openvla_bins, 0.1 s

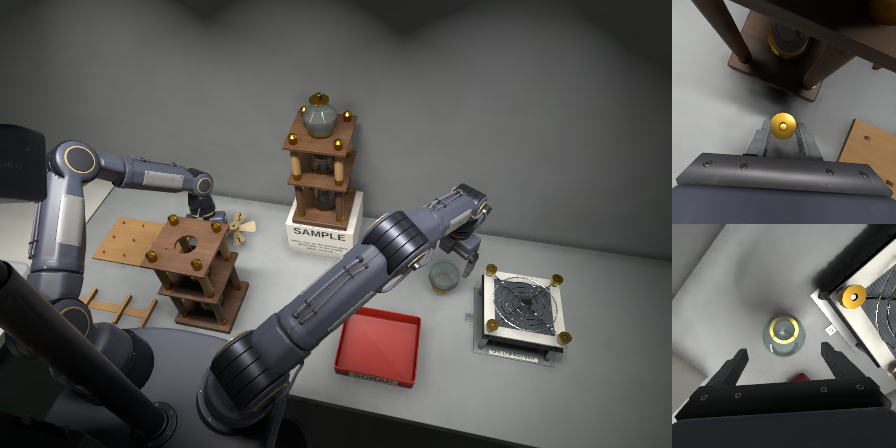R 301 94 1153, 2 64 77, 65 58 -50, 105. L -366 80 1289, 5 87 50, -99 9 -5, 36. Base. Camera 1887, -2 -64 -77

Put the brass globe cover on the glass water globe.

128 134 135 128 128 128 243 128 128 128 128 128 128 83 128 128 128
